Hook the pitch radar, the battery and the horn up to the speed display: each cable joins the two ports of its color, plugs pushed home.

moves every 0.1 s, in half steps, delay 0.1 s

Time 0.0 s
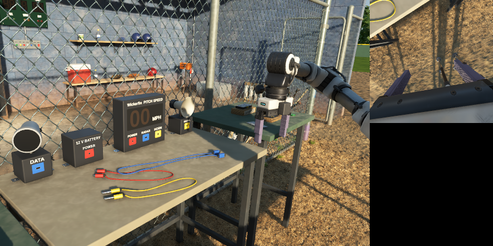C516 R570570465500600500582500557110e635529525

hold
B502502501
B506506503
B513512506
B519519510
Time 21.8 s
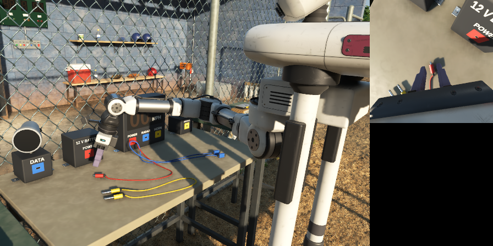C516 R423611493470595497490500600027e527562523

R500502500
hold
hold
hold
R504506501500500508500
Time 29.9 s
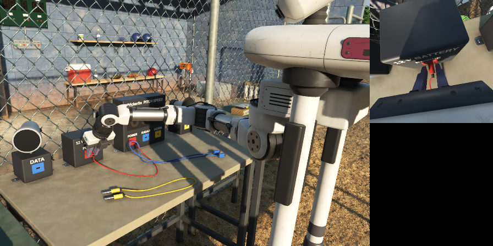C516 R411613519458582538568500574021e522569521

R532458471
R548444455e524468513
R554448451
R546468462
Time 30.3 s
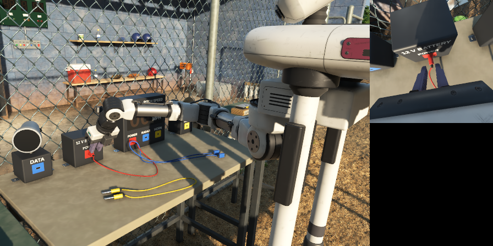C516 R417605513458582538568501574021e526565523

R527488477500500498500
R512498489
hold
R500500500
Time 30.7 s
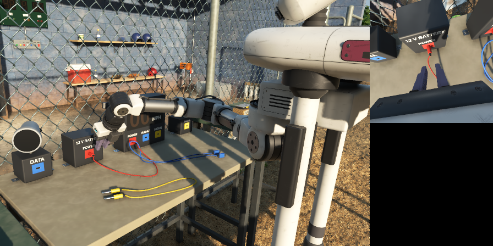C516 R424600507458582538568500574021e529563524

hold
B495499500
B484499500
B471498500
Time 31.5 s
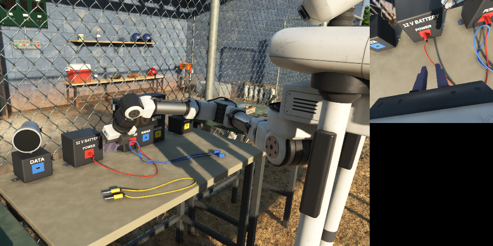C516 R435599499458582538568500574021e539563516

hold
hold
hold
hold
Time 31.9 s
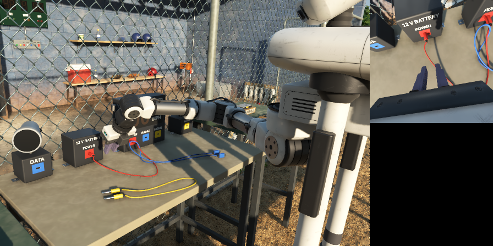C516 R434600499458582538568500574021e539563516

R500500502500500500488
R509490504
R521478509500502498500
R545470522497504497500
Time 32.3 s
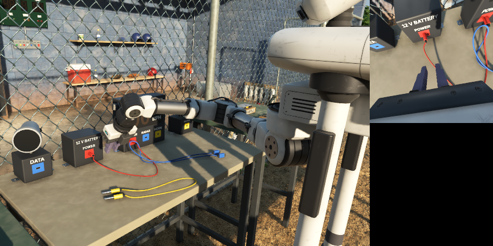C516 R436599500458582538568500573016e540562516

R570470534495508497500e558486518
R594484546495510495500e586492523
R608502551494510493500e600506522
R613512554494512493500e605516517
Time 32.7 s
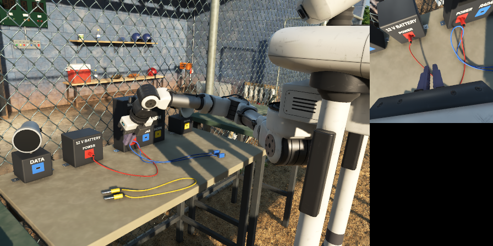C516 R452594508463585538572500569008e553560520

R613512556494512493500e608516510
R613514556494512493500e610514503
R613514554492512494500e610514495
R613514554492512494500e608520487
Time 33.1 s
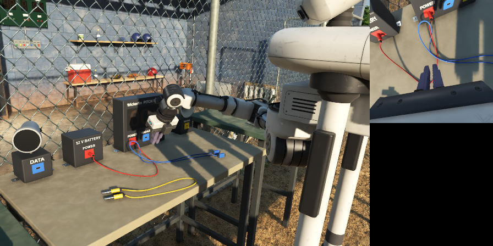C516 R477597520470588537578500563008e576564522

R613514554492512494500e604516480
R615514553492512494500e607516473
R615514553492512494500e599516467
R613514554492512494500e592516462
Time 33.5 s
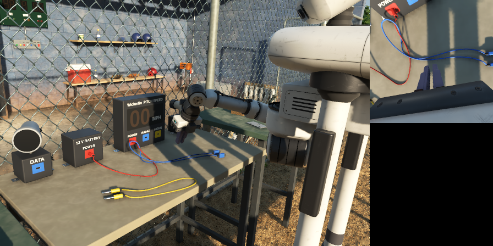C516 R502600531476591534583501556008e600567518

R613512554494512493500e591512458
R613514556492512494500e585516454
R611514554492512494500e573512455
R608518551493510496500e568514452
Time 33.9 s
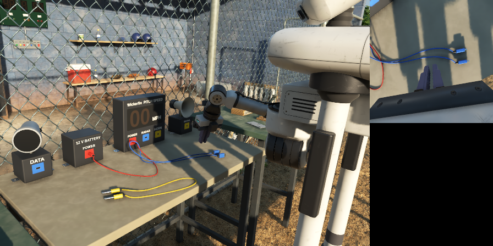C516 R526602543483594530587500548008e619571509

R601526547495508497500e557514455
R578530538497506497500
R556534527
R534528518
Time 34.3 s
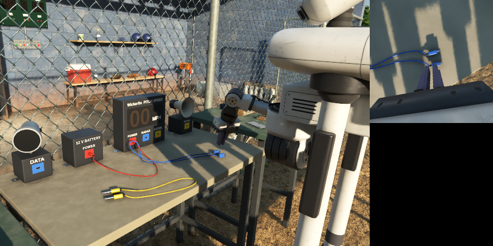C516 R545608552486595528590500544008e632574500

R519520510500502500500
R509510504
hold
hold
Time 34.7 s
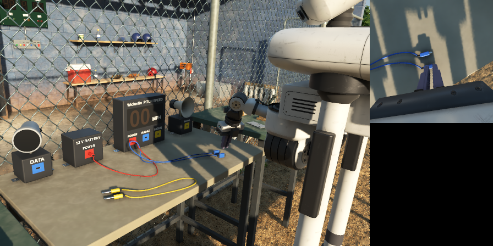C516 R549612554487595528590500543008e635577497

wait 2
R500494500500510500500
R500490502500522500500
R499490502500540500500
R499494502500556500500e479484522
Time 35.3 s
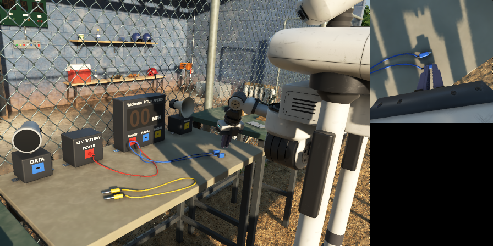C516 R549611554489595529593500536008e634577497

R500498502500564500500
R502500501500564500500e475486523
R500502502500566500500e473462525
R500502502500566500500e479442522
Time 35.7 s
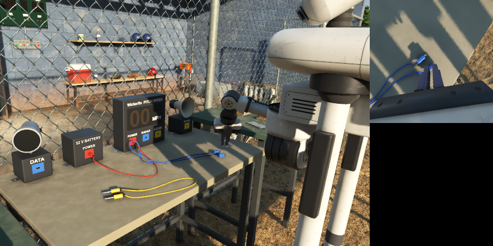C516 R549610554502595531600500492008e629574502

R500502500500566500500e477438522
R500504498500566500500e470440522
R500504498500566500500e471438518
R500500498500564500500e469444516
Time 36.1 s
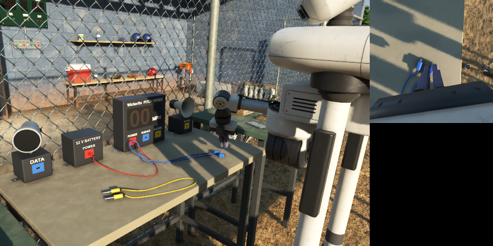C516 R549611554517595526584500446008e623562507

R500504498500556500500e472468513
R500502498500544500500e479462507
R500504498500530500500
R498504499500520500500
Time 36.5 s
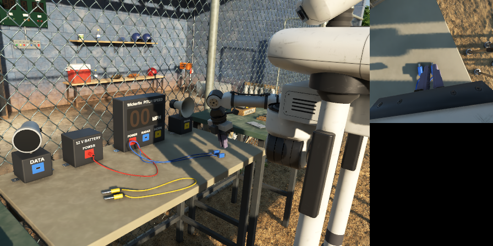C516 R549612554526595517555500417008e617552510

hold
hold
hold
hold
hold
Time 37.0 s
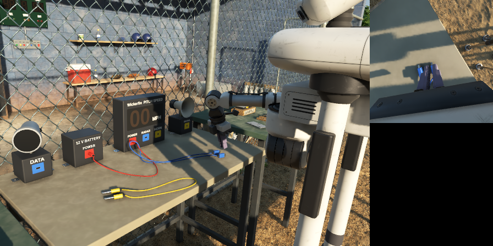C516 R549612554528595514548500412008e616551511

R498500500500500492500e485484506
R496504501499500482500e460464514
R494508501498498468500e430454524
R492510502494498454500e400452529
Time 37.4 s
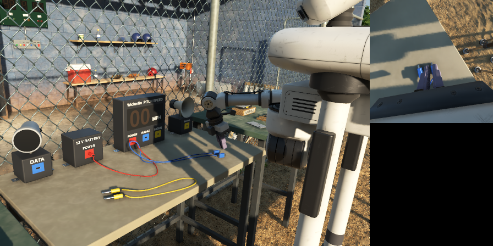C516 R549613554536592514548495412008e612548512

R490510501495494448500e383456528
R490512501495492448500e382470522
R492516500496494460500e404484514
R494518501497494474500e438500509
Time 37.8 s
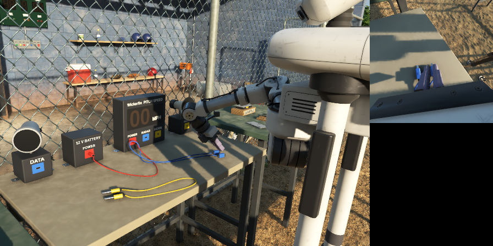C516 R546615554567573513545473415008e589539518

R498518500499496488500e470508505
R500514500
R501508496
R502506493
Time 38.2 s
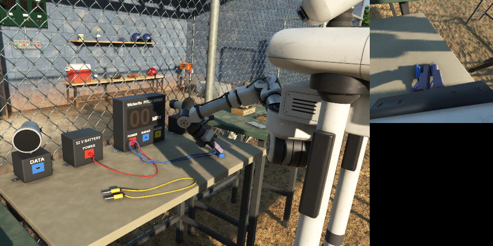C516 R546618554573567514545469416009e580540519

R504506491
R507506488
R507506488
R507508488
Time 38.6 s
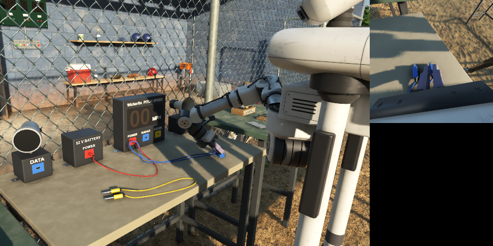C516 R547618552573567514545469416009e581539519

R504512493
R503514497500500500509
hold
R502512500499500502500
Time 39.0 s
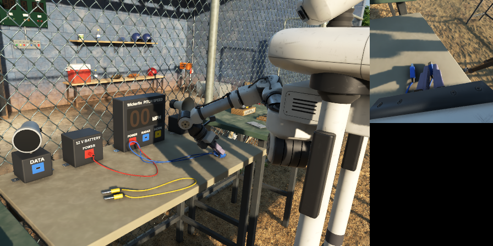C516 R548618551573566515545470416010e582539519

hold
R500504500501500504500
R499504496517500510497
R500508494531500517500
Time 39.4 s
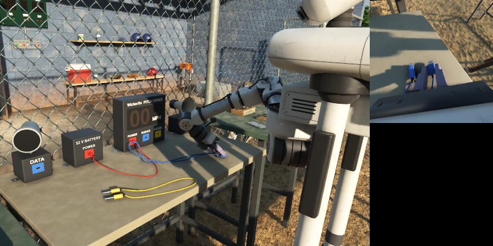C516 R548620551572568516545472415019e583540519

R504510493536500520496
R505510495534500518500e529484491
R503506497519500512491
R501504498505500505491
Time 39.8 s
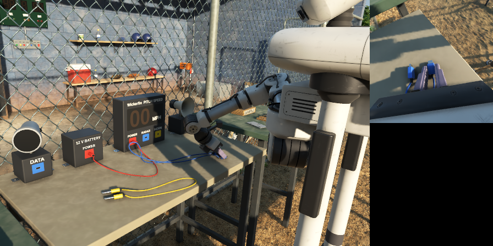C516 R548621550562571533547500412017e589537517

R502504500500502500491
hold
hold
R498490500498496500500
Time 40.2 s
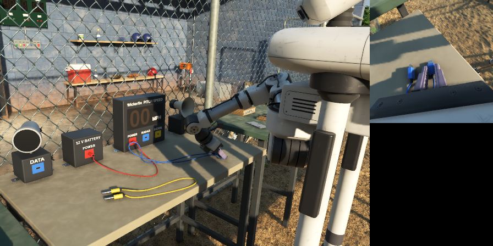C516 R548621550562571534547501412017e590536517

R494472501498494500500
R488446503500490500500
R479428505500482498500e501450481
R456430513500464498500e505466486
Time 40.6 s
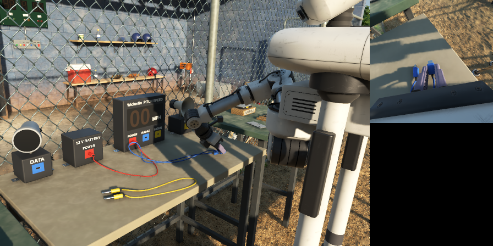C516 R546614550560571537552501415017e591533515

R435446519500448500500e507490494
R421468522500440500500e509514504
R415482524500438500500e508524508
R415490524500436502500e511532510
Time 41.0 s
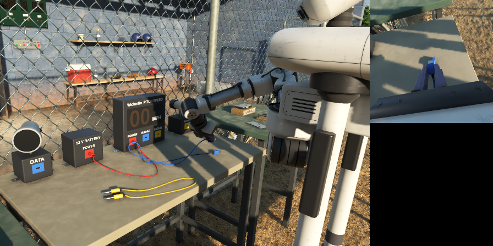C516 R530603555538571559584500445017e592531514

R415492524500436502500e515534509
R415492522500436502500e514522505
R415492522500436502500e510508499
R415492522500436500500e510506499
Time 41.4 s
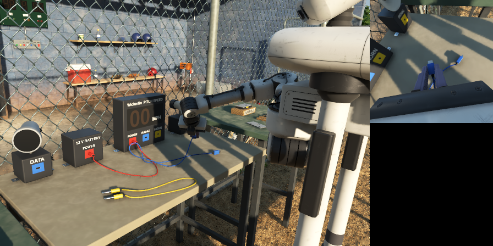C516 R511601560507571570599501490017e594535515

R415492522500436500500e510508499
R412492520500436502500e506508500
R414492520500436502500e507512502
R414492520499436502500e503518505
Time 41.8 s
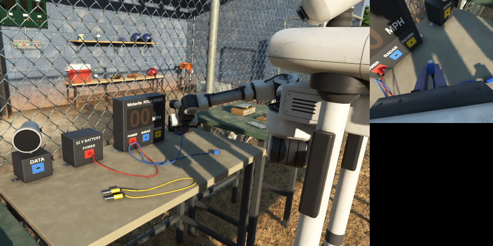C516 R495599564478571567595500531017e595537515

R412492520499436502500e492520508
R410494521500444500500e470518512
R412496520500456500500e456520515
R432498515499474502500e458516513
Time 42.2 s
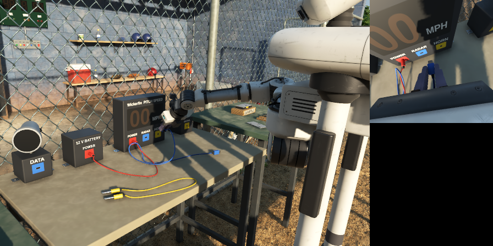C516 R476598568452571551573500568017e592540517

R457498511499490502500e467508508
R483500504
R494500501
hold
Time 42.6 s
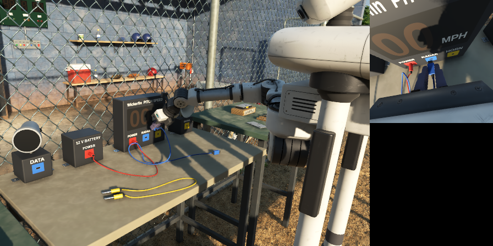C516 R468598570448571547568502573017e585543519

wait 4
R498512500
R497526503501500498500
R493546504
R487558507e479526507
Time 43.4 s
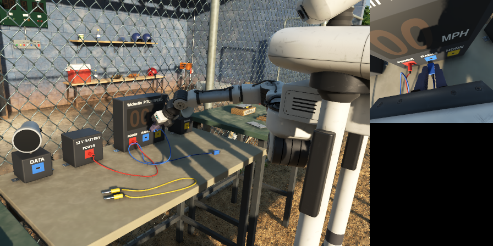C516 R468601570448571547568500574017e584546520

R485554512e475530508
R483536515e475524506
R486520512
R492508508
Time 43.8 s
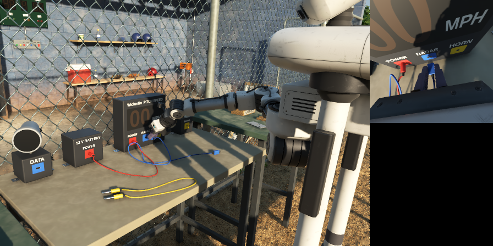C516 R465611572448571547568500573017e580550521

R495500503
R498500500500500498500
hold
hold
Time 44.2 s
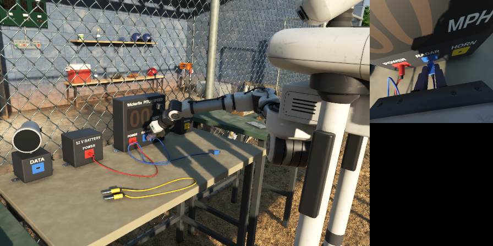C516 R463612573449572547568500574017e578551521

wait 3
R499498502
R495498503500502500500
R493500506
R491500506
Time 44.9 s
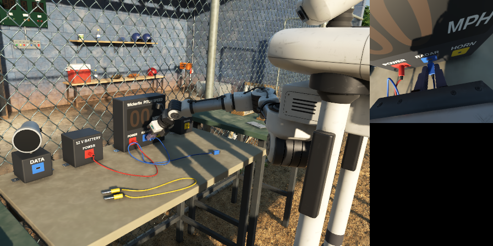C516 R463612574449572547568500573017e578551521

R489500507
R488500509
R483500513
R480500518503498503500
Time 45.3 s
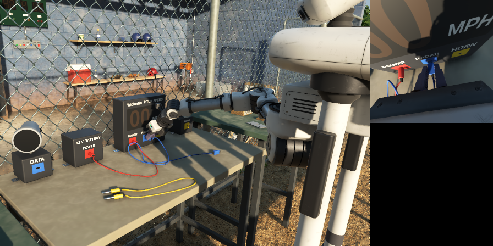C516 R463612575451573547569500572017e576551522

R478500520500498508500
R477500522499498513500
R475500523509498504500
R475500523517498496500e469490500
